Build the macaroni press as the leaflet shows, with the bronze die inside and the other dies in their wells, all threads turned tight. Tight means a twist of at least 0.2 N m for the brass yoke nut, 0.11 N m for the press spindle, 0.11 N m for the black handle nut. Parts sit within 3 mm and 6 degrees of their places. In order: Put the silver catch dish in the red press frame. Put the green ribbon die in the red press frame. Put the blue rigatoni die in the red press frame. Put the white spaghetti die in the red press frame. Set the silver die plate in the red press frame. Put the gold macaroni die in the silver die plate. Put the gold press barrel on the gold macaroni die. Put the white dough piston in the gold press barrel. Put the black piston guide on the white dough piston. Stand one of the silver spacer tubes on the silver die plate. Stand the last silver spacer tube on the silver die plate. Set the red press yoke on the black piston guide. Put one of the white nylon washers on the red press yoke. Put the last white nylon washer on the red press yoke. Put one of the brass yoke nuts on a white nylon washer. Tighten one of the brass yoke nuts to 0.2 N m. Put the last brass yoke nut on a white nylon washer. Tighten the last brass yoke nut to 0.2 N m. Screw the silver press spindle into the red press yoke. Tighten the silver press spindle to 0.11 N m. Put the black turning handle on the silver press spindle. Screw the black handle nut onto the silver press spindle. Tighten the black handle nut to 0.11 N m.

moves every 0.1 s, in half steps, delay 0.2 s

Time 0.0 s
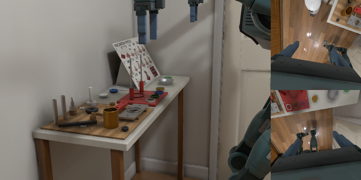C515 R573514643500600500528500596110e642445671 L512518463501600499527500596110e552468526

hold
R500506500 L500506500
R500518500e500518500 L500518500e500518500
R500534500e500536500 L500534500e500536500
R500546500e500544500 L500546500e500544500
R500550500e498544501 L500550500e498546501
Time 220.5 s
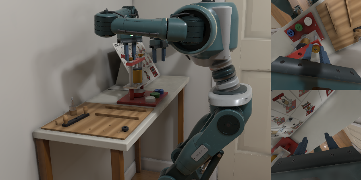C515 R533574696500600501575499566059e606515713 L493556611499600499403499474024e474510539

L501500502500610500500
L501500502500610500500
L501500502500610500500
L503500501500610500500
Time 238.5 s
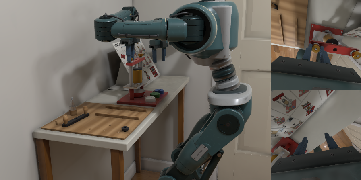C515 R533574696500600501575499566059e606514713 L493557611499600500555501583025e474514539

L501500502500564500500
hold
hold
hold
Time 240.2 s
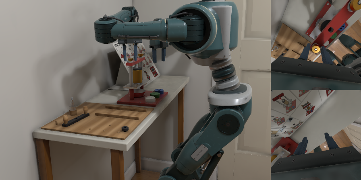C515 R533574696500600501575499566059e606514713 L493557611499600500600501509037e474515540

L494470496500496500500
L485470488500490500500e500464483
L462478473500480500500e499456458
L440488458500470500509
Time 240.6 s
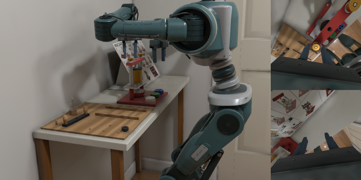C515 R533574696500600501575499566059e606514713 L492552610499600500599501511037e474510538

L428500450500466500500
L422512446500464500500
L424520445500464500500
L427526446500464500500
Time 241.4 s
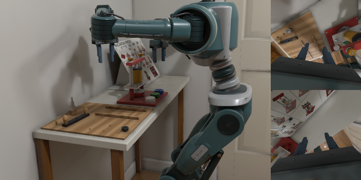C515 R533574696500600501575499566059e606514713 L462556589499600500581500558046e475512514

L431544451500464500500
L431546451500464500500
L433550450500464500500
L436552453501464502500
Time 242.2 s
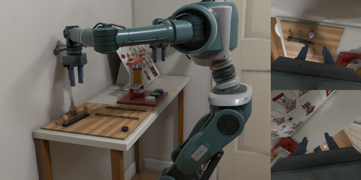C515 R533574696500600501575499566059e606514713 L433577567500600499539501592046e477522507

L494514496501494502500
L499504498500498500500
hold
hold
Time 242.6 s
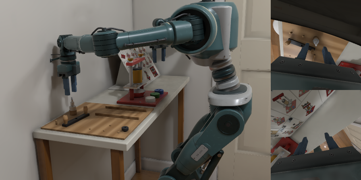C515 R533574696500600501575499566059e606514713 L430583565500600499530501595046e477524507

hold
L501508502
L503520501
L503540501
L503552501
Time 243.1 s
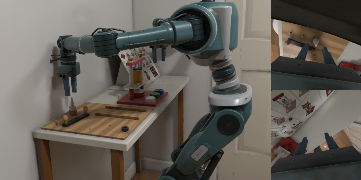C515 R533574696500600501575499566059e606514713 L430585565500600499530501595046e477525507

L500556500
L500556500
L500544500
L500526500500500500460
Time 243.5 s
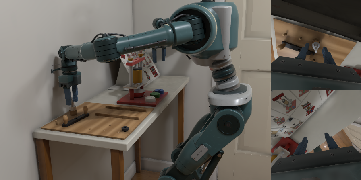C515 R533574696500600501575499566059e606514713 L430597565500600499530501595046e477530508

L500512500500500500460
L500506500500500500460
hold
hold
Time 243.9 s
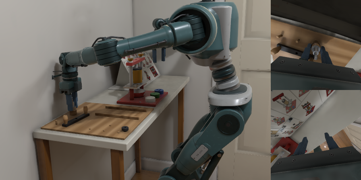C515 R533574696500600501575499566059e606514713 L430601565500600499530501595028e478531509

hold
L500488500
L500472500501498502500
L503450503501490502500
L511436507500482500500
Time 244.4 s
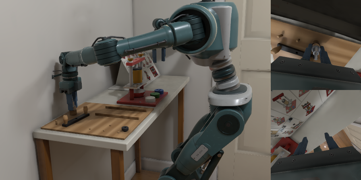C515 R533574696500600501575499566059e606514713 L430598565499600499530501595027e478530508

L521436518499472498500e498466494
L531442525499466498500
L539446530500464500500
L542452533500464500500
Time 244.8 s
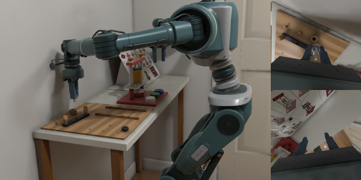C515 R533574696500600501575499566059e606514713 L434585569499600499510501599027e477524507

L543456535500464500500
L544458539500464500500
L545460541502464499500
L545460541502464499500
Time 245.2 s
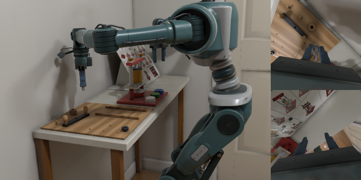C515 R533574696500600501575499566059e606514713 L444575576499600499482501598027e476520509

L545462541499464498500
L546462543500462500500
L544462543500462500500
L544464543500464500500
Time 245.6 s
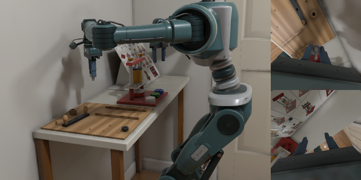C515 R533574696500600501575499566059e606514713 L454566586499600499455500590027e475517514

L546466543500464500500
L548468544502464499500
L546468543502464499500
L546468545500464500500
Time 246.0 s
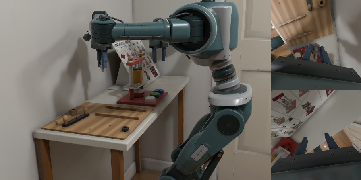C515 R533574696500600501575499566059e606514713 L464559596499600500433499574027e474514522

L547470547500464500500
L549472546502462499500
L549474546501464497500
L549476546500464500500
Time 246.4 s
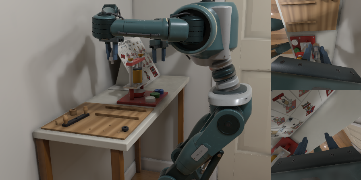C515 R533574696500600501575499566059e606514713 L475552606498600500415499552027e474510532

L549480546500464500500
L552482547500464500500
L552486547500462500500
L553492546502464499500
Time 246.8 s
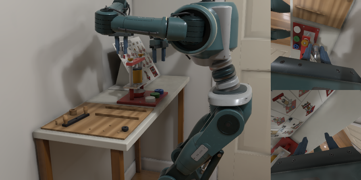C515 R533574696500600501575499566059e606514713 L486547616498600500404499527027e475506544

L553504544502464499500
L546514538500466500500
L531520525500474500500
L516520513502484499500
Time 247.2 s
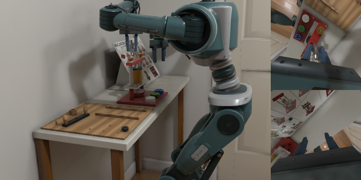C515 R533574696500600501575499566059e606514713 L497548626498600500400498499027e478505555

L506512504502492499500
hold
hold
hold
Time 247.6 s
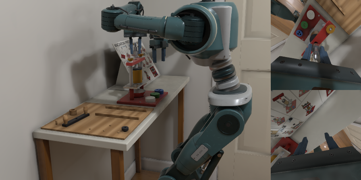C515 R533574696500600501575499566059e606514713 L499551628498600501400498491027e479506556

hold
L500502500498500501500
L502506499
L502512499498500501500
L500516500
L500516500
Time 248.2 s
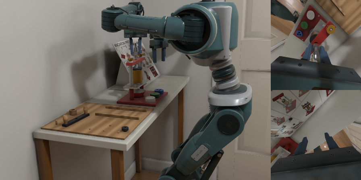C515 R533574696500600501575499566059e606514713 L499553628498600499400498491027e479506557

L500514500
hold
hold
hold
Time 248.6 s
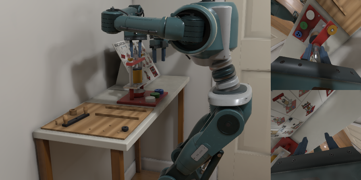C515 R533574696500600501575499566059e606514713 L499555628498600499400498491027e479508557

L500506500500542500500
L500506500500584500500
L500506500500598500500
L500506500500598500500
L500506500500598500500
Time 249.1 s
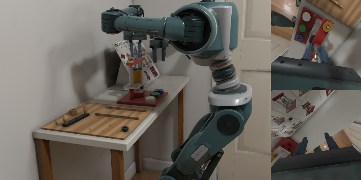C515 R533574696500600501575499566059e606514713 L499555628498600500402498522027e479508556

L500506500500600500500
L500506500500600500500
L498506501500598500500
L498506501500598500500
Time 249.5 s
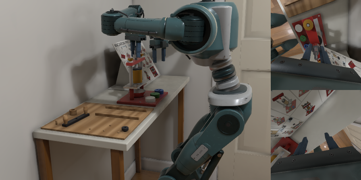C515 R533574696500600501575499566059e606514713 L499555628498600500452499587027e478510556

L498506501500598500500
L498506501500598500500
L498506501500598500500
L498506501500600500500
